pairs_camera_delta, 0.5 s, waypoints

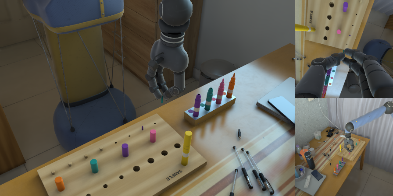R 52 -16 846, -6 73 68, -74 -49 46, 0, tips 0 -8 176, 15 10 178, -15 6 178. Base. Camera 686, 0 -77 -64

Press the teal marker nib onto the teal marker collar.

position x=+160 y=-75 z=+34 rotation rx=+0.6 ry=+8.1 rz=+9.5 thumb thumb_x=+0 thumb_y=+3 thumb_z=-2 index index_x=+0 index_y=-2 index_z=-1 middle middle_x=+0 middle_y=-2 middle_z=-1 | base forward=+0 left=+0 turn_left=+0.0
